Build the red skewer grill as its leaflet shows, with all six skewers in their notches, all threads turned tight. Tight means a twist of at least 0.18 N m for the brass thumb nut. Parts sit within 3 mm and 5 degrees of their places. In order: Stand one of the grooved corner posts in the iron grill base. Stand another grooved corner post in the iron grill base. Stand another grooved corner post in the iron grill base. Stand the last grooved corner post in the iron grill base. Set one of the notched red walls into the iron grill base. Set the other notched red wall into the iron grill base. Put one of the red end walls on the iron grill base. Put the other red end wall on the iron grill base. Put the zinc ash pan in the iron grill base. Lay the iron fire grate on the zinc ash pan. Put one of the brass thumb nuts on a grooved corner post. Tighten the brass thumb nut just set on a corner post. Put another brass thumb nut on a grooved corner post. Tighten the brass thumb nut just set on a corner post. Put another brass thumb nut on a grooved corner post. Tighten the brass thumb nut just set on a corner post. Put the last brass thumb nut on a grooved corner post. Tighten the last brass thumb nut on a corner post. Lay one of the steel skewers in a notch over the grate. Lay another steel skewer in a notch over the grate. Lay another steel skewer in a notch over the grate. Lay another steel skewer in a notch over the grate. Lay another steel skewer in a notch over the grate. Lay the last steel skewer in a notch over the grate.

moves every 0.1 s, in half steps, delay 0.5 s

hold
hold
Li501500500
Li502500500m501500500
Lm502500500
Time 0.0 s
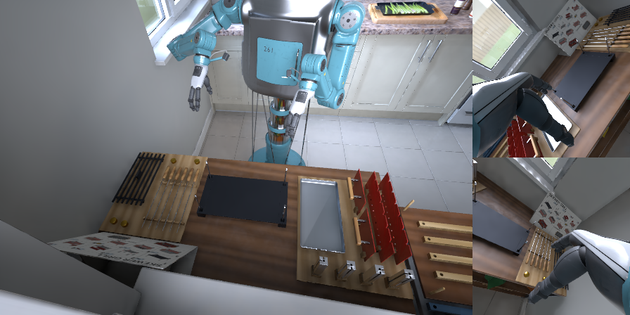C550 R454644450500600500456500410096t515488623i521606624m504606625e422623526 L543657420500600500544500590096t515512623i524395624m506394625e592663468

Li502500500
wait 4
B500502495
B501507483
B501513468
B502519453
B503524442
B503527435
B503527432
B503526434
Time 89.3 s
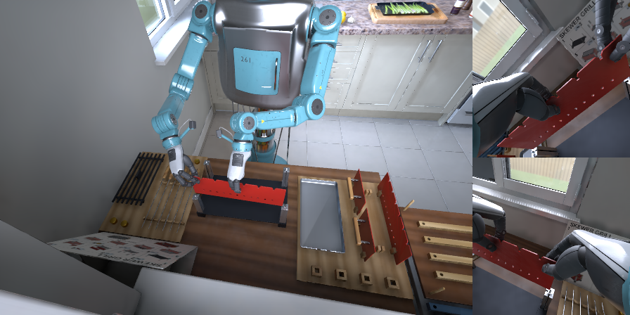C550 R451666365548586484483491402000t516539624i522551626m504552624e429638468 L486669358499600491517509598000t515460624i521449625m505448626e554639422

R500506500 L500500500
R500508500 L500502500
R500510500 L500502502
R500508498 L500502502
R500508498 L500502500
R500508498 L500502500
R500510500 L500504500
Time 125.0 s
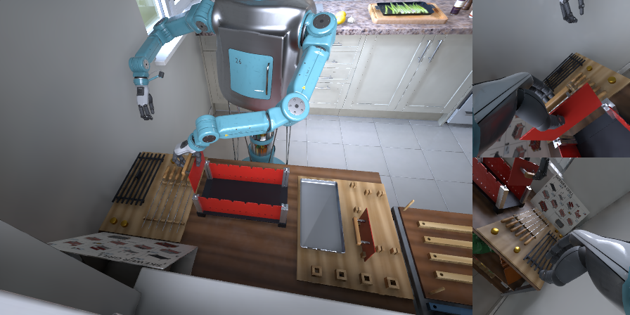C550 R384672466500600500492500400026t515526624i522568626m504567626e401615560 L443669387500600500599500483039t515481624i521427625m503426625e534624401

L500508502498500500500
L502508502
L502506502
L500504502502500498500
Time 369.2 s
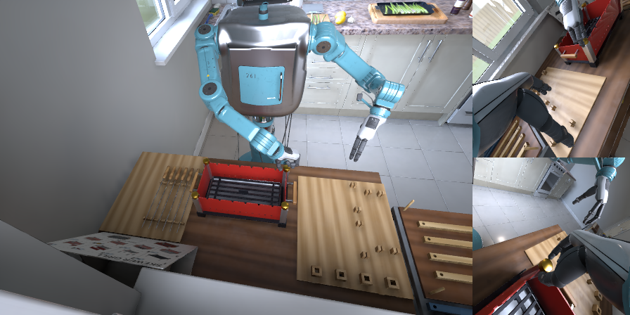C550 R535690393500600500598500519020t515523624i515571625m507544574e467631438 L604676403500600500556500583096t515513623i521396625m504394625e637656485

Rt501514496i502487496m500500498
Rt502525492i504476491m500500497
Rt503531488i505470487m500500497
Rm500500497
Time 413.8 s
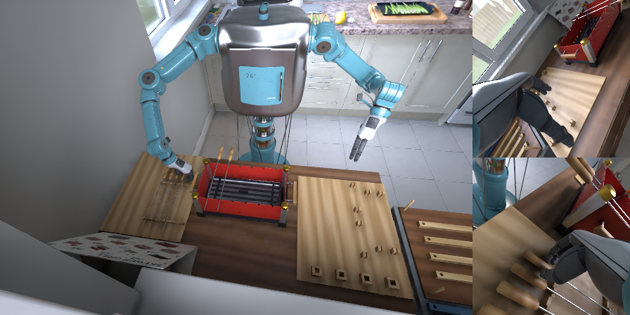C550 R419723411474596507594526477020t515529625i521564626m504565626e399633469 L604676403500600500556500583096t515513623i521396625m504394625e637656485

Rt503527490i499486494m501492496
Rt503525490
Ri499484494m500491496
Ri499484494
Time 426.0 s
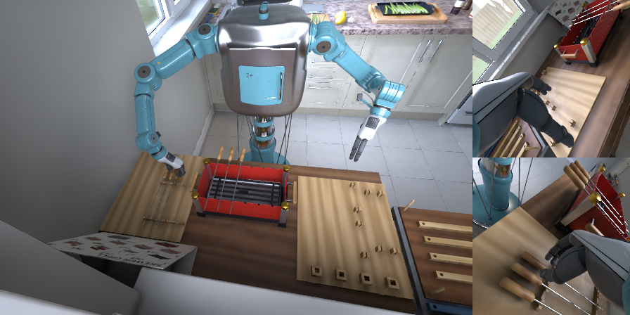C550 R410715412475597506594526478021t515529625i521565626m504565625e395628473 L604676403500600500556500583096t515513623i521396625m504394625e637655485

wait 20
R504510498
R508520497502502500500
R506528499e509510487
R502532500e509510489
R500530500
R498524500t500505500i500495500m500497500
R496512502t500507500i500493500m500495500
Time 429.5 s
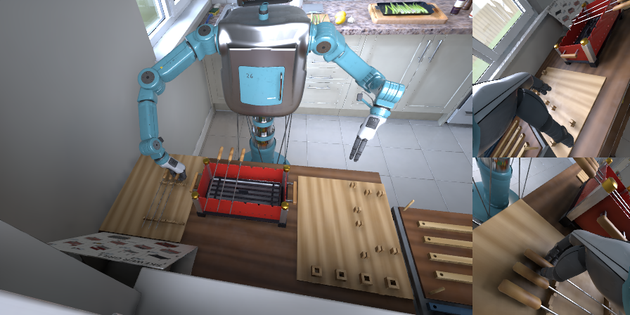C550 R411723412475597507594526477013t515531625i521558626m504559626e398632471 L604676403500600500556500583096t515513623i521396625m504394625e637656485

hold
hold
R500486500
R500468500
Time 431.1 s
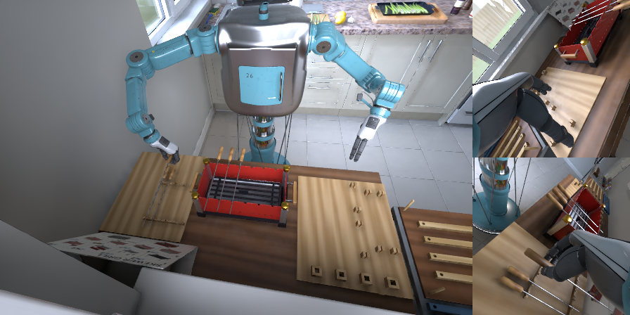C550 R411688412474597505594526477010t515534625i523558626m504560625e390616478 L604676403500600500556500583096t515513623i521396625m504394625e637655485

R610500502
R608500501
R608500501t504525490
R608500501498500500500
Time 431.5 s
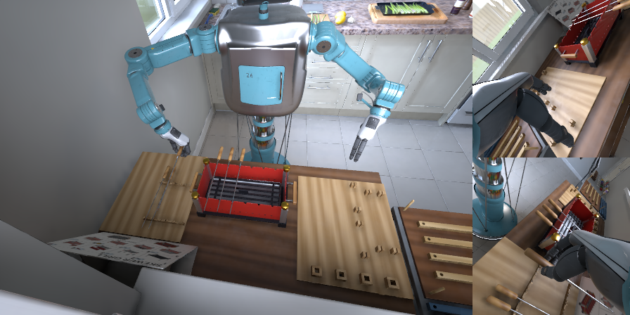C550 R428680412474596505594526477010t515534625i523558626m504560625e391613477 L604676403500600500556500583096t515513623i521396625m504394625e637655485

R608500501e548494443
R608500501
R609500499498500498500
R608500501
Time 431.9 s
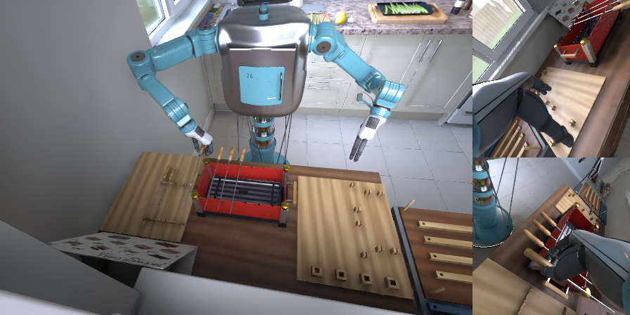C550 R451680412474596505594526477010t515534625i523558626m504560625e396612468 L604676403500600500556500583096t515513623i521396625m504394625e637656485

R608500501498500500500
R604502501e576498452
R585520499
R559540498
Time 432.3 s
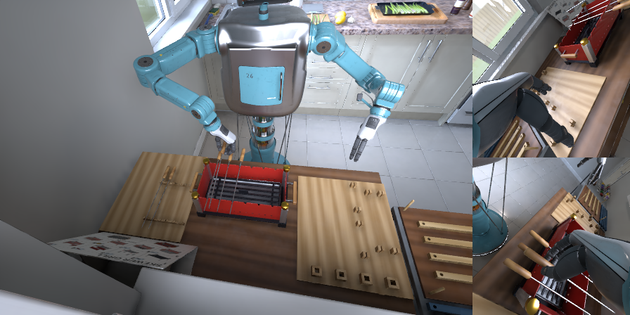C550 R474680412473596504593527476010t515534625i523558626m504560625e406612456 L604676403500600500556500583096t515513623i521396625m504394625e637656485

R528546501498500500500
R508536501t505525490
R500520500
hold
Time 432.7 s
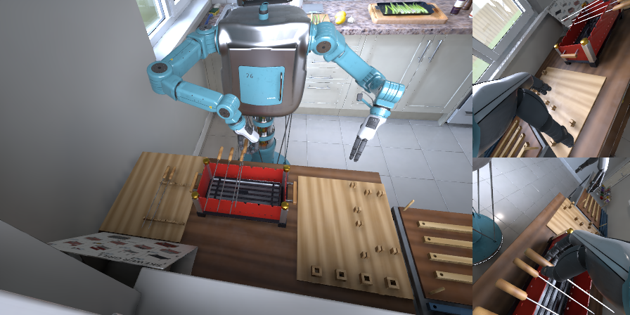C550 R497680412473596503593527476010t515534625i523558626m504560625e421613444 L604676403500600500556500583096t515513623i521396625m504394625e637655485

hold
hold
hold
hold
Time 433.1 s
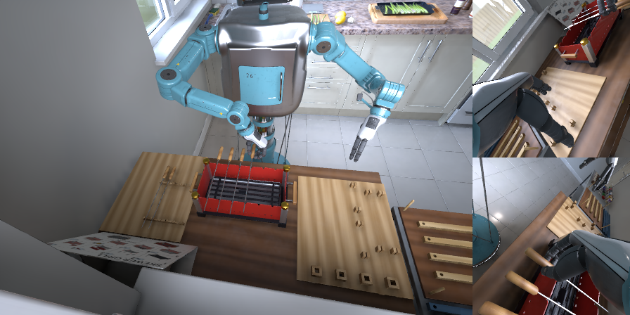C550 R502689412473596503593527476010t515534625i523558626m504560625e428617441 L604676403500600500556500583096t515513623i521396625m504394625e637655485

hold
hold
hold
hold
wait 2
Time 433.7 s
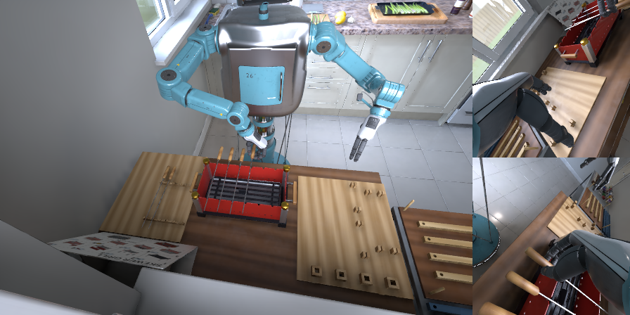C550 R502689412473596502593526476010t515534625i523558626m504560625e428618441 L604676403500600500556500583096t515513623i521396625m504394625e637655485

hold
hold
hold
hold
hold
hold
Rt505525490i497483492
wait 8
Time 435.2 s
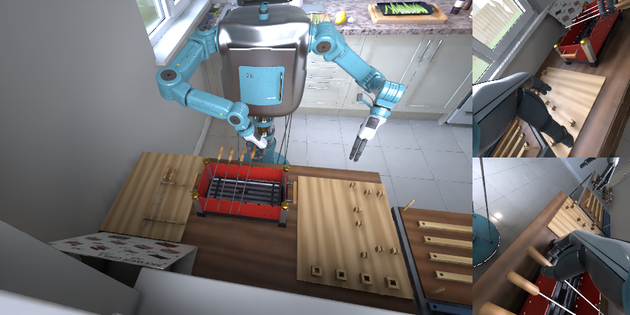C550 R502689412473596502593526476010t516534625i521558625m504560625e428618441 L604676403500600500556500583096t515513623i521396625m504394625e637655485

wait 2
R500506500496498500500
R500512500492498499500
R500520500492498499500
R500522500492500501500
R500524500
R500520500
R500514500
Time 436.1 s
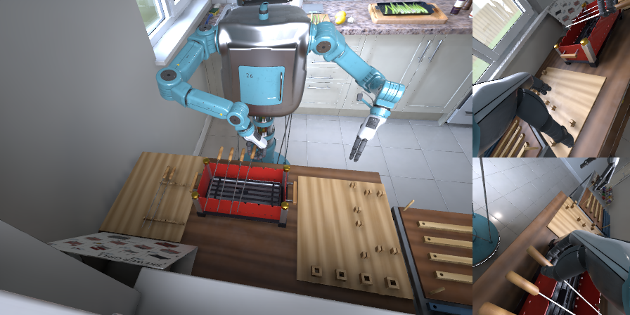C550 R502689412474596501594526476010t516534625i521558625m504559625e428618441 L604676403500600500556500583096t515513623i521396625m504394625e637655485

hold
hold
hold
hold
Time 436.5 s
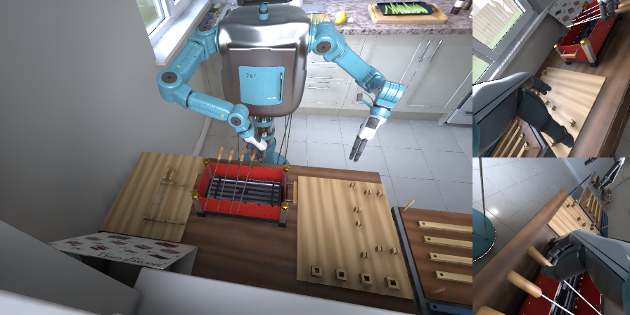C550 R502693411473596496594525475010t516534625i521558625m504559625e428620442 L604676403500600500556500583096t515513623i521396625m504394625e637655485

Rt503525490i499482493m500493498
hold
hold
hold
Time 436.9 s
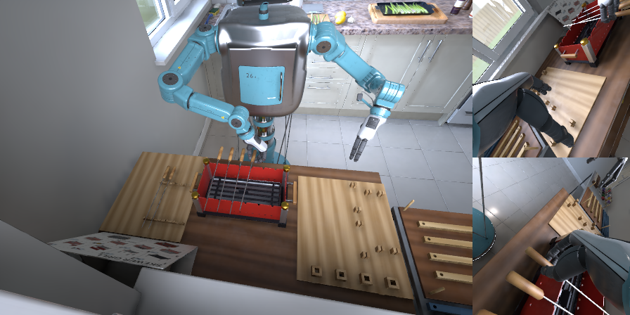C550 R503695411473596496594525475010t516534625i521558625m504559624e428621442 L604676403500600500556500583096t515513623i521396625m504394625e637655485

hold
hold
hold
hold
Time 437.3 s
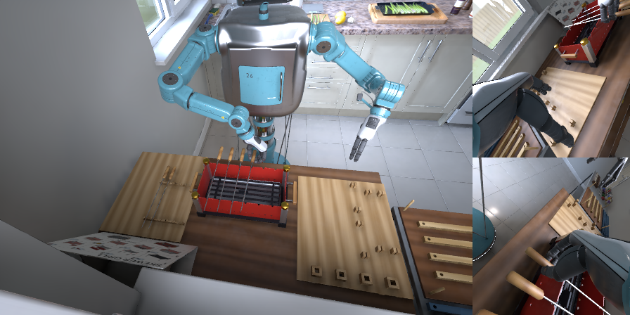C550 R502696411473596496594525475010t515534625i521558626m504560625e428621442 L604676403500600500556500583096t515513623i521396625m504394625e637655485

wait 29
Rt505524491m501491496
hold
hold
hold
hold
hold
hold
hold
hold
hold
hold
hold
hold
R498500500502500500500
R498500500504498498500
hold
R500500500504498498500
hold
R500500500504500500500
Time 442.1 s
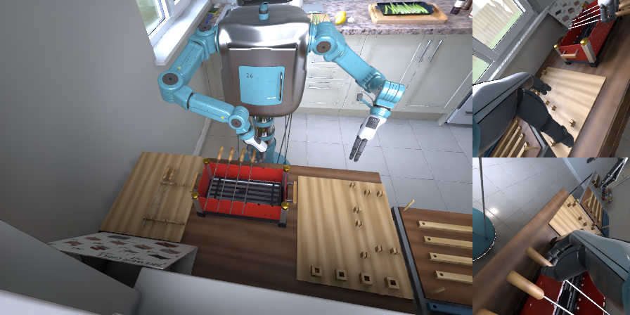C550 R502696411473596496594525475010t515534625i521558626m504560625e428621442 L604676403500600500556500583096t515513623i521396625m504394625e637655485

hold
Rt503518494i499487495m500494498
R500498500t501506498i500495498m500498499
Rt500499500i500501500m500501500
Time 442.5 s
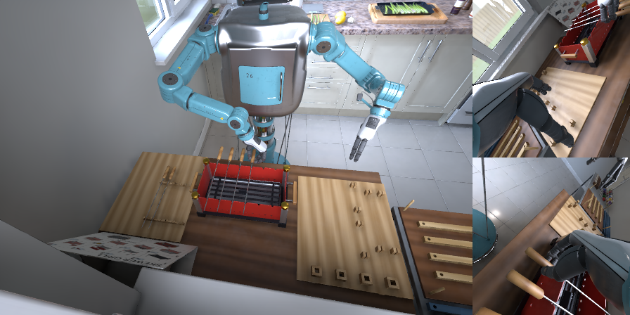C550 R502696411474597498594525477010t515534625i521558626m504560625e428622442 L604676403500600500556500583096t515513623i521396625m504394625e637655485

Rt500499500i500501500m500501500
R498496500t500499500i500502500m500502500
R498484500t500498500i500502500m500502500
R498468500t500495500i500506500m500505500e494476499
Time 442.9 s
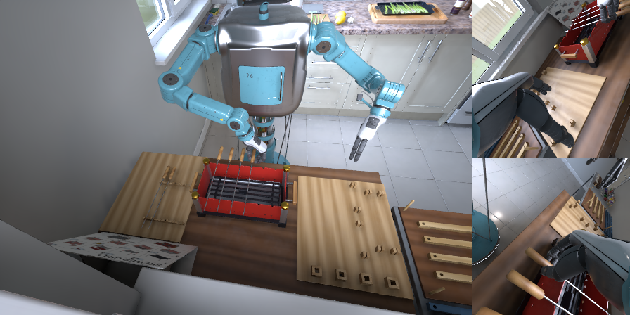C550 R502696411474597500594525478010t515534625i521558626m504560625e429622442 L604676403500600500556500583096t515513623i521396625m504394625e637655485

R490448501t501496499i499505499m500505499e486464501
R476436501t501498500m500503500e473460507
R440454500502500500500i500500499m500499500e447472525
R405478500t500501500i500499500e425484542
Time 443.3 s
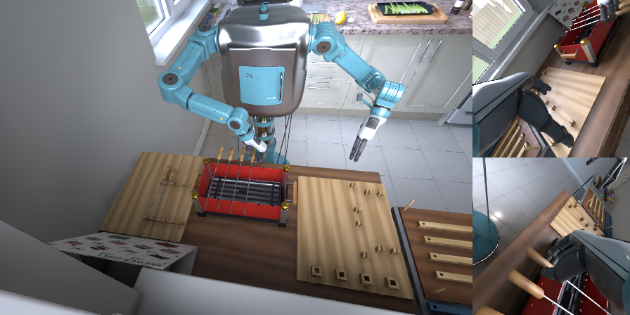C550 R502695412474597500594525478015t515532625i522561626m504562626e428621442 L604676403500600500556500583096t515513623i521396625m504394625e637655485

R387496500e420494552
R387500500502500500500e426498556
R387500500e431498559
R387500502e439498560
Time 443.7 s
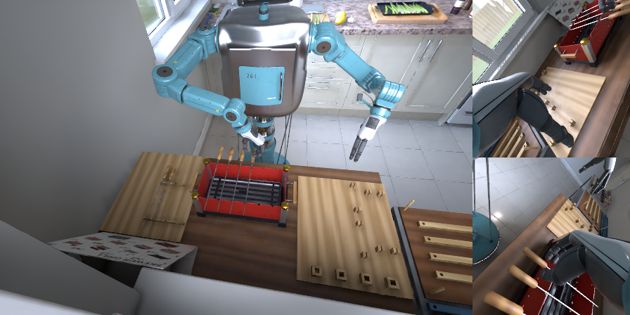C550 R498684412474597500594525478024t515528624i521566625m504567625e425615442 L604676403500600500556500583096t515513623i521396625m504394625e637656485

R387500502502502500500e445498561
R387500500e454498557
R387502500504500500500
R387500500
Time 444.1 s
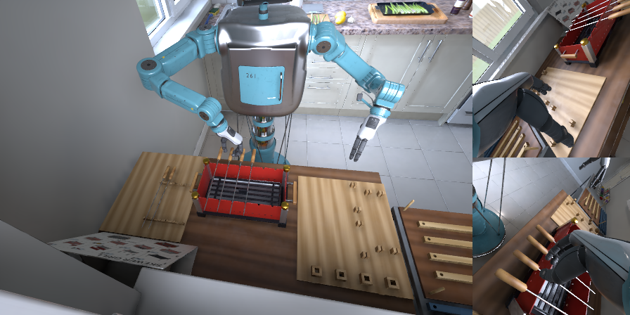C550 R475683412475597501594525478021t515529624i521565625m504565625e409613453 L604676403500600500556500583096t515513623i521396625m504394625e637655485

R387500500
R387502500
R387504500502502502500e482496534
R389510500e487498527
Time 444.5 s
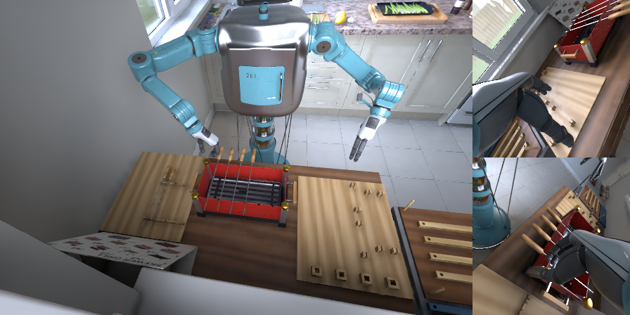C550 R451683413475597502594525477021t515529624i521565625m504565625e397613466 L604676403500600500556500583096t515513623i521396625m504394625e637656485

R396528499e495508513
R407552500502500500500
R434578501
R460596500502500502500
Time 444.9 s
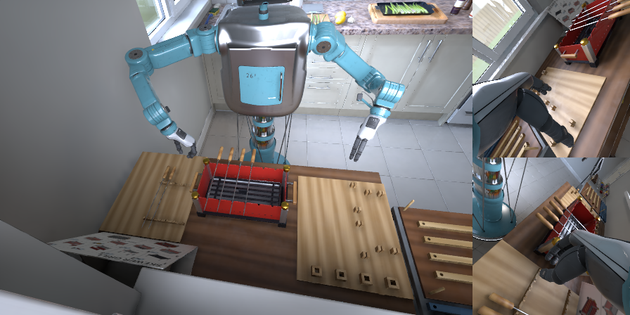C550 R430683413475597503594525478021t515529624i521565625m504565625e391614477 L604676403500600500556500583096t515513623i521396625m504394625e637656485

R482598500
R494590499
R500568500500500500500
R502546500
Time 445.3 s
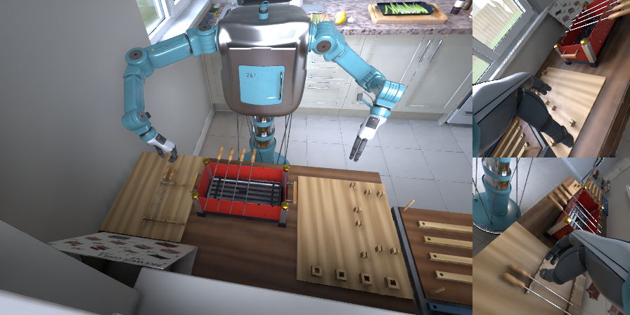C550 R406691413475597505594525478021t515529624i521565625m504565625e389615480 L604676403500600500556500583096t515513623i521396625m504394625e637655485

R500522500e505504490
Re501496494
hold
R500500500
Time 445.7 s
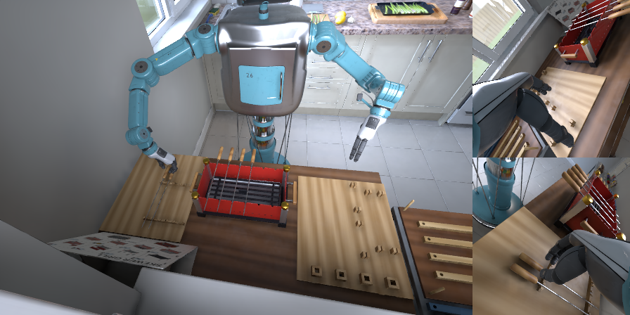C550 R403710414475597506594526478021t515529624i521565625m504565625e393624476 L604676403500600500556500583096t515513623i521396625m504394625e637655485

hold
hold
hold
hold
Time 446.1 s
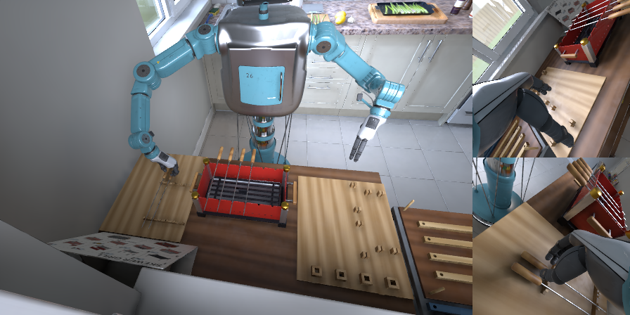C550 R403714413475597506594526478021t515529624i521565625m504565625e395627474 L604676403500600500556500583096t515513623i521396625m504394625e637655485

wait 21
R504510498502502500500
R506520499
R506528499
R502530500
R498528502
R498524502t500503500i500498500m500497500
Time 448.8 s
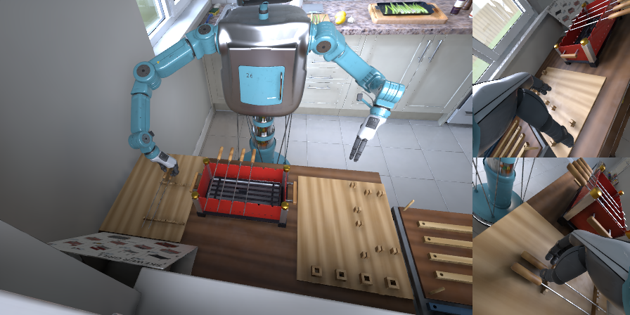C550 R403715414475597506594526478021t515529624i521565625m504565625e395627474 L604676403500600500556500583096t515513623i521396625m504394625e637655485

R498514500t500505500i500496500m500495500
R498504500i500496500m500495500
Rt500502500i500496500m500495500
Rt500499500i500496500m500499500
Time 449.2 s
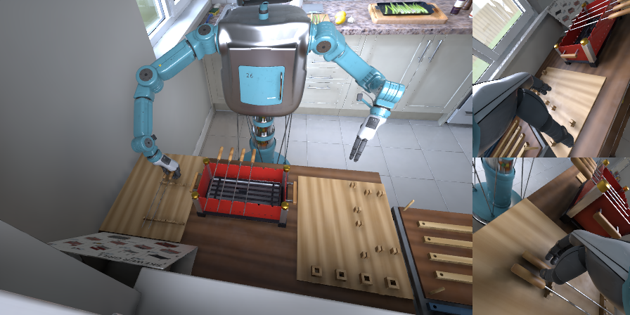C550 R404720413475597507594526477021t515529624i521565625m504565625e397630472 L604676403500600500556500583096t515513623i521396625m504394625e637655485

Ri500496500m500500499
Ri500495500
Rt500507498i500498499m500497499
Rt501516495i500493497m500495498
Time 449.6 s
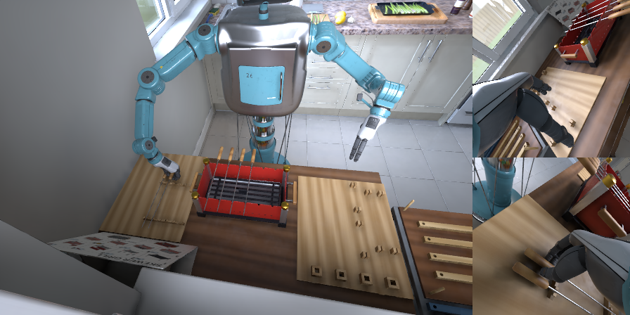C550 R403723414475597507594526477014t515532625i521561625m504561626e398632471 L604676403500600500556500583096t515513623i521396625m504394625e637655485

Rt502524492i499488495m500492498
Rt503524491i499486494m500492497
hold
R500498500
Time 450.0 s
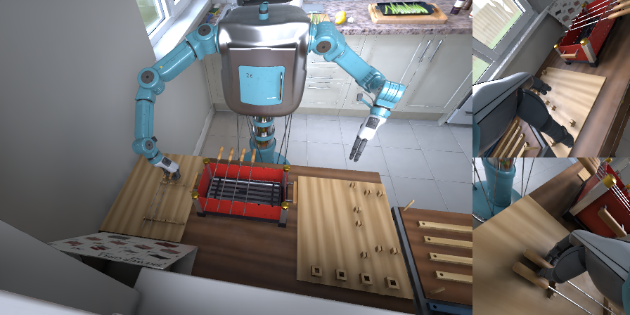C550 R403723414475597507594526477014t515530625i521558626m504560625e398632471 L604676403500600500556500583096t515513623i521396625m504394625e637655485

R500486500m501492496
R498470500
R498446500
R500424500
